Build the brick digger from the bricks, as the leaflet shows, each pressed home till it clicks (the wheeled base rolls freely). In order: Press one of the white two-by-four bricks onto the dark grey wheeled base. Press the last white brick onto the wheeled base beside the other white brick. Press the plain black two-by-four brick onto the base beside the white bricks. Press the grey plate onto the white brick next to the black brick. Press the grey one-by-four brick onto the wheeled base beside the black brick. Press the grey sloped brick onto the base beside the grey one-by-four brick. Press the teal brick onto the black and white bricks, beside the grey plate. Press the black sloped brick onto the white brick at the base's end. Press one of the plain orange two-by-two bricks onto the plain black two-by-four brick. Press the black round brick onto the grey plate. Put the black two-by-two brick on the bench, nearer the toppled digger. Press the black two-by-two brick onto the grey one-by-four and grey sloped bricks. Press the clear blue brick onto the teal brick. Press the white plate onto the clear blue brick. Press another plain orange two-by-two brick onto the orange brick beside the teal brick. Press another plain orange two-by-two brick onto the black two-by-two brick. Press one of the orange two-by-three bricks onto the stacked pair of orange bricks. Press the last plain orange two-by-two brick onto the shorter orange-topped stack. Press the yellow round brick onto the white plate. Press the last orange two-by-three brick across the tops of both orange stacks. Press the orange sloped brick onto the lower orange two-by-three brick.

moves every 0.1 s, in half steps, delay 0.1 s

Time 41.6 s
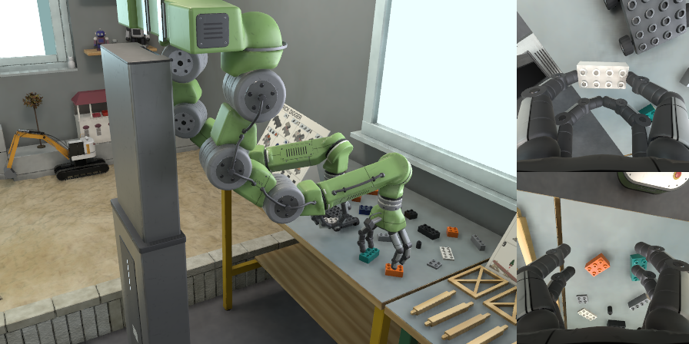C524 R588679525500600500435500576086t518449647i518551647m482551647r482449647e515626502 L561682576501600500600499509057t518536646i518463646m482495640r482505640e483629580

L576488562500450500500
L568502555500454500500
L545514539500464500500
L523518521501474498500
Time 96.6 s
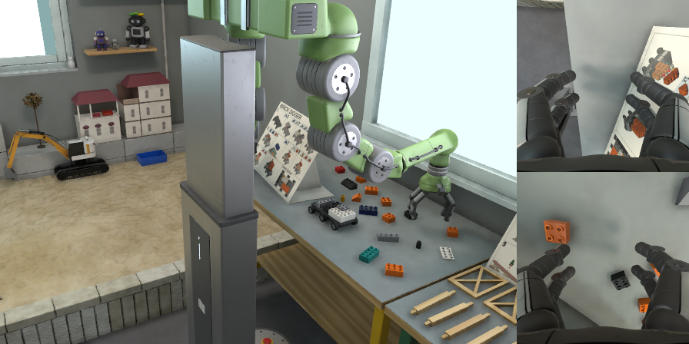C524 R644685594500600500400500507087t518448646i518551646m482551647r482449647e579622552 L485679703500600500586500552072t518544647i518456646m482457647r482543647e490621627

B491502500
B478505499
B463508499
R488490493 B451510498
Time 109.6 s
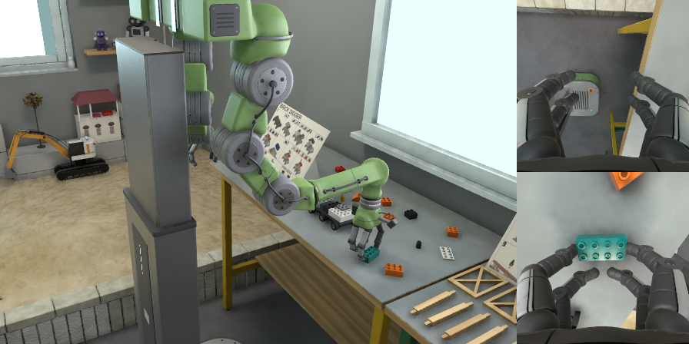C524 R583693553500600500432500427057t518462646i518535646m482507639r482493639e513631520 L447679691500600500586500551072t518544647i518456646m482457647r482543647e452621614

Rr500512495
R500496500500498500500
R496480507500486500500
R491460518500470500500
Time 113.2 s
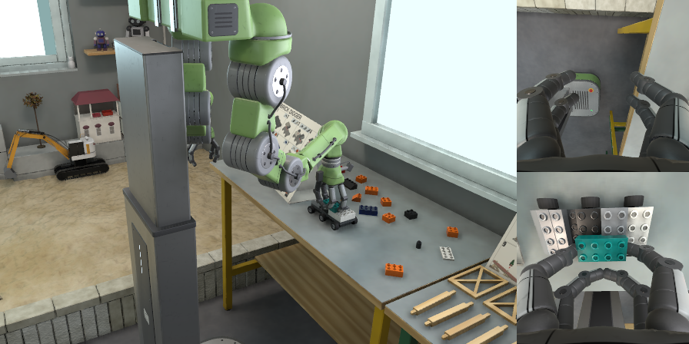C524 R562682601503600502551500414056t518463646i518535646m482506639r482495639e517624536 L447679691500600500586500551072t518544647i518456646m482457647r482543647e452621614

hold
hold
R497514494t500525494i500465490m500490495r500510495 L487498495
R498502499t500509499i500487499m500497499r500503499 L466498491
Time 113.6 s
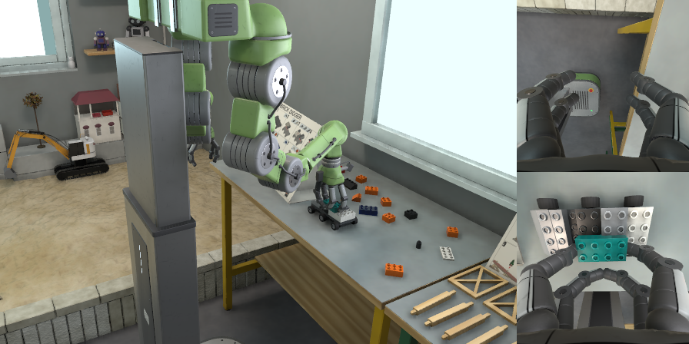C524 R562682601503600502551500414056t518463646i518535646m482506639r482495639e517624536 L447679691500600500586500551072t518544647i518456646m482457647r482543647e452621614

R498500499t500499500i500500501m500501500r500499500 L440498485
R499500497t500499500i500501500m500501500r500499500 L420498481
Rt500498500i500501500m500501500r500498500 L412498479
R499496497t500498500i500501500m500502500r500498500 L416500479
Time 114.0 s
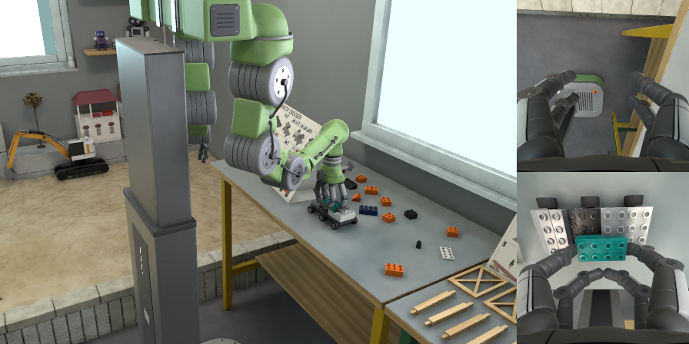C524 R562681601501600500551499414061t518460646i518538646m482508640r482493640e518623538 L434679688501600500586500551072t518544647i518456646m482457647r482543647e451621613

R497478501t500495500i500505500m500509502r500492502 L434500484
R494460511500504500500t500489500i500511500m500524505r500476505 L455498488
R484456539500506500500t500486500i500515500m500536506r500464506 L477498492
R473464565500508500500t500488500i500513500m500533504r500466504
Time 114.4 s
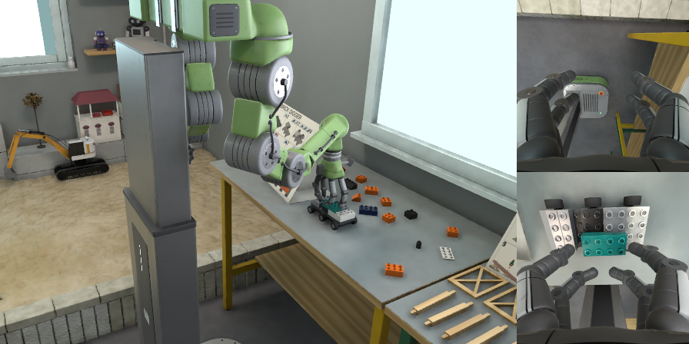C524 R561676603500600500549499413076t518452646i518545646m482522644r482479643e518621538 L421679685501600500586500551072t518544647i518456646m482457647r482543647e449620613

R472476567502510501500t500495500i500506500m500522502r500477502
R479490550502508501500t500501500i500501500m500511500
R490498524t500503500i500498500r500495500
R496498507t500504500
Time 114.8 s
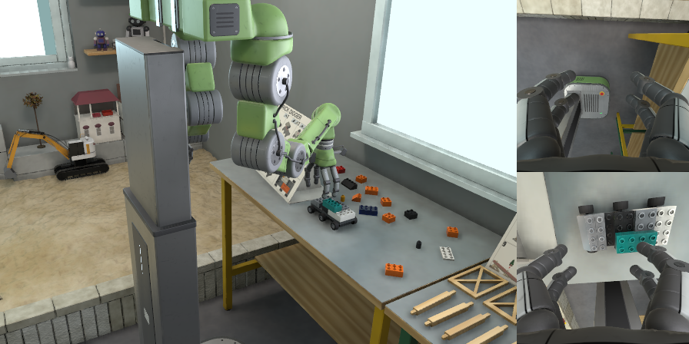C524 R556672616500600500545499410092t518445646i518553646m482549647r482451647e520618547 L421679685500600500586500551072t518544647i518456646m482457647r482543647e448620613

hold
Ri500499500m500501500
B501500500
R499500497 B506500500
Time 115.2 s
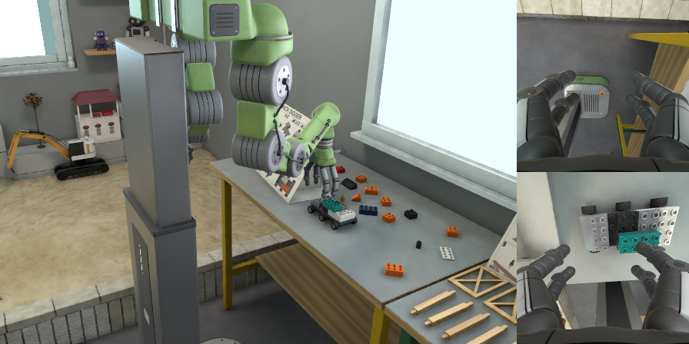C524 R556672616500600500545500410087t518448646i518552646m482550646r482449646e520618548 L421679685500600500586500551072t518544647i518456646m482457647r482543647e449620613

B515501500
B525501500
B535501501
B544501501
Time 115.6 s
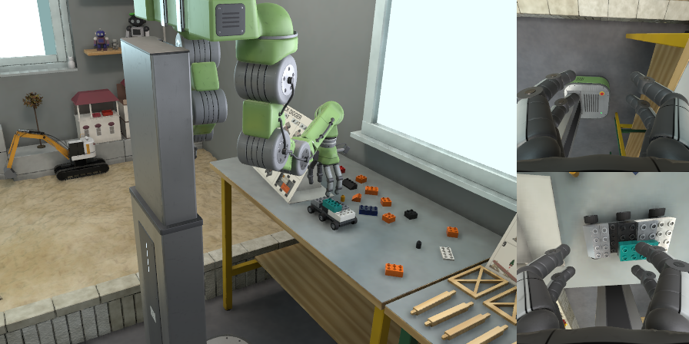C524 R561671619501600500545500411087t518448646i518551646m482551646r482449646e524618551 L426679688501600500586499551072t518544647i518456646m482457647r482543647e453620616

B551502501
B555502501
B558503501
B558503501
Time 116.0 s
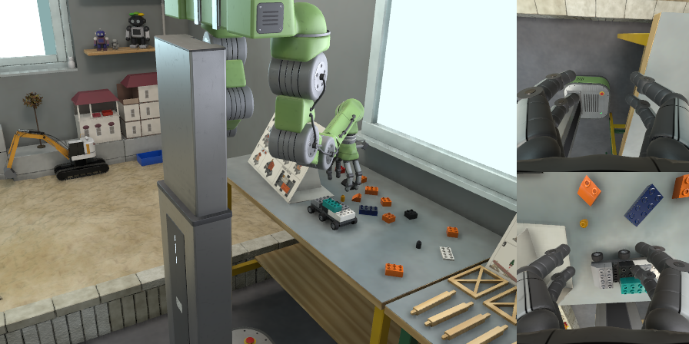C524 R580672631500600500545500411087t518448646i518551646m482551646r482449646e542618562 L445679700500600500586500551072t518544647i518456646m482457647r482543647e470620627

R499498497500502500500 B557502501
B553502501
B547502501
B539502500
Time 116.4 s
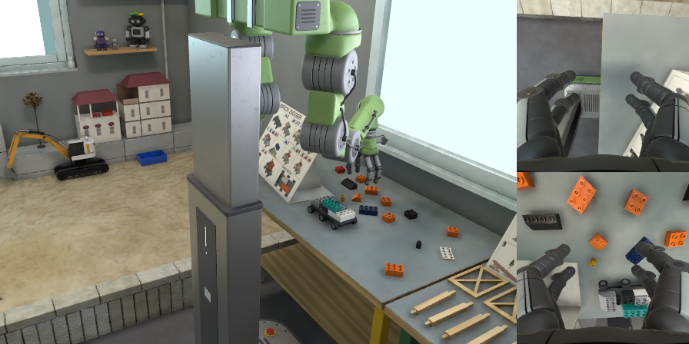C524 R600672644500600500544500410087t518448646i518551646m482551646r482449646e562618575 L464679713500600500586500551072t518544647i518456646m482457647r482543647e490620639

B531501500
B521501500
B510500501
hold
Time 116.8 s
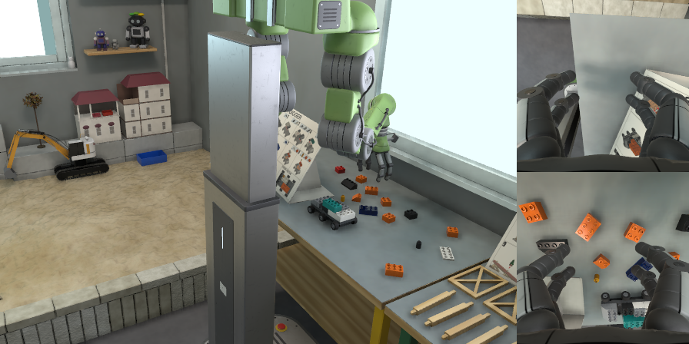C524 R609672651500600500544500410087t518448646i518551646m482551646r482449646e573618582 L474679719500600500586500551072t518544647i518456646m482457647r482543647e501620646

hold
R497498496
hold
hold
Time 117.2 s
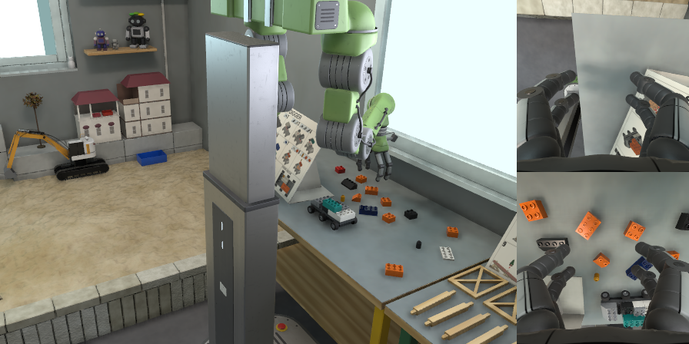C524 R608672650500600500545500410087t518448646i518551646m482551646r482449646e573618582 L473679718500600500586500552072t518544647i518456646m482457647r482543647e502620647

hold
hold
hold
hold
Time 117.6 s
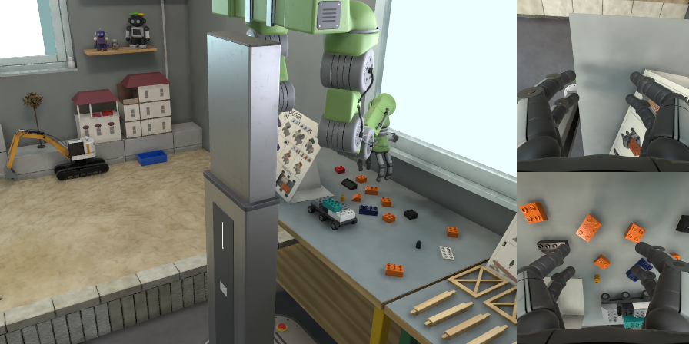C524 R609672651500600500545500410087t518448646i518551646m482551646r482449646e574618582 L474679719500600500586500552072t518544647i518456646m482457647r482543647e502620647

R484506512
R471518532
R453532554
R438540569
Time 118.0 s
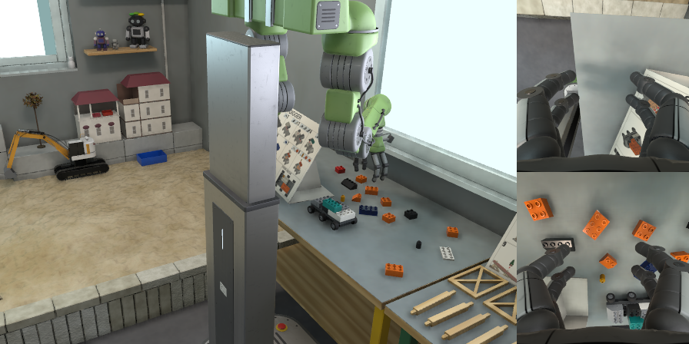C524 R605675655500600500545500410087t518448646i518551646m482551646r482449646e573618584 L474679718500600500586500552072t518544647i518456646m482457647r482543647e502620647

R430544576
R435544572
R452542552
R471534530
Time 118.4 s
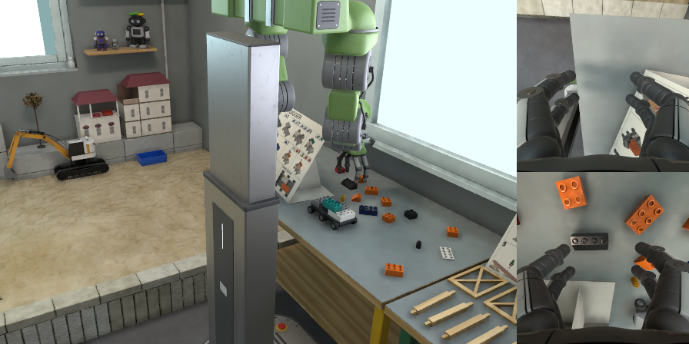C524 R592684670500600499545499411087t518448646i518551646m482551646r482449646e571617596 L474679719500600500586500552072t518544647i518456646m482457647r482543647e502620647

R485518510
R495504502
R499500497
hold
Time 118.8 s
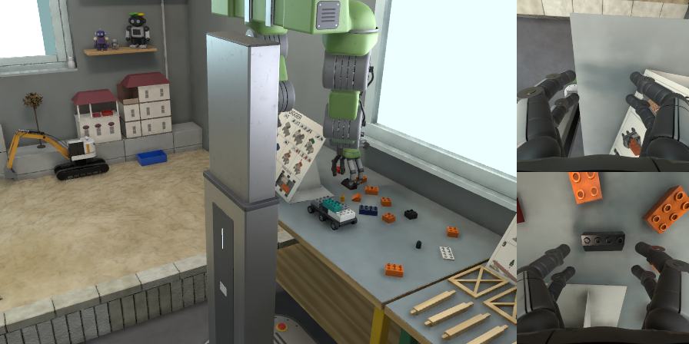C524 R589688673500600500545500410087t518448646i518551646m482551646r482449646e570617599 L474679718500600500586500552072t518544647i518456646m482457647r482543647e502620647

R499502497t500503500i500497500m500497500r500503500
R499512497t500509500i500491500m500491500r500509500
R500522496t500512500i500488500m500488500r500512500
R500524496i500488500m500488500r500512500
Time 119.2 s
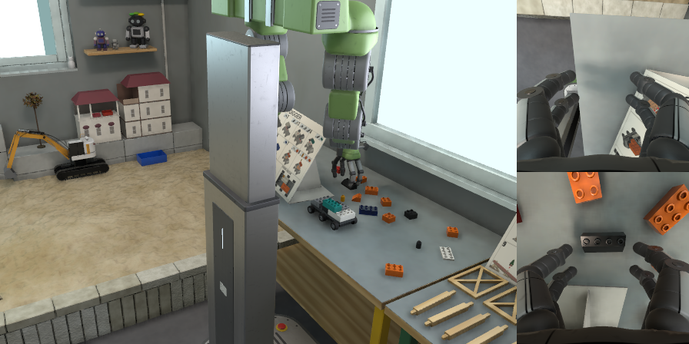C524 R589690673500600500545500411076t518454646i518546646m482546646r482454646e570617599 L474679718500600500586500552072t518544647i518456646m482457647r482543647e502620647

R500522496t500506500i500488500m500488500r500512500
R499514497t500505500i500488500m500488500r500512500
R501508498t500499500i500501500m500488500r500512500
Rt500501500i500498500m500499500r500501500
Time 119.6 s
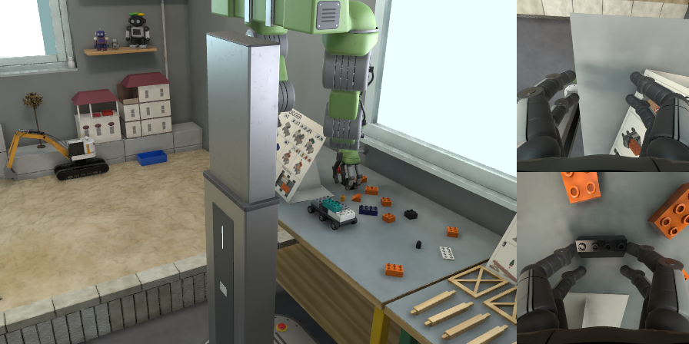C524 R590694673500600500545500410060t518461647i518537647m482532647r482468647e570618599 L474679718500600500586500552072t518544647i518456646m482457647r482543647e502620647

R499502497t500512499i500483497m500488497r500512497
Rt500524495i500467491m500475491r500525491
Rt500530492i500458485m500465485r500534485
Rm500475489r500525489
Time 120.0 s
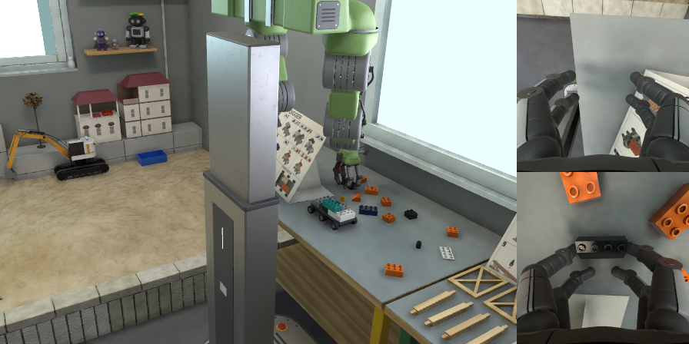C524 R590694673500600500545500410057t518462647i518536647m482513642r482487642e570618599 L474679718500600500586500552072t518544647i518456646m482457647r482543647e502620647

Rt500533490i500455482m500485493r500515493
Rm500488495r500513495
R499496497500504500500
R499488497500514500500
R501478494502530501500
